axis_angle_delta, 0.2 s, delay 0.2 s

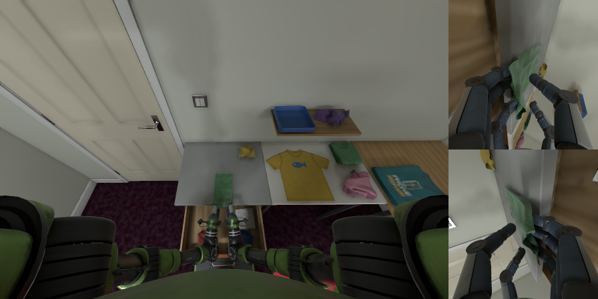R 347 -30 837, 90 15 -40, -40 -1 -92, 25, tips 0 -21 145, 12 21 146, -12 21 146. L 346 45 828, 91 -13 -40, 41 0 91, 22, tips 0 19 146, 12 -21 147, -12 -19 147. Base. Head 0 55. Camera 103 0 1760, 57 0 -82, 0 -100 0

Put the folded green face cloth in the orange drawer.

right position: -0.2 0.0 -0.6; rotation: -0.60 0.80 0.02 0.1; gripper: 1.0; thumb: 0.0 0.8 0.0; index: 0.0 -0.8 0.0; middle: 0.0 -0.8 0.0
left position: -0.3 0.0 -0.6; rotation: 0.43 0.85 -0.30 0.1; gripper: 0.5; thumb: 0.0 -0.9 0.0; index: 0.0 0.8 0.0; middle: 0.0 0.9 0.0
base: 0.0 0.0 0.0
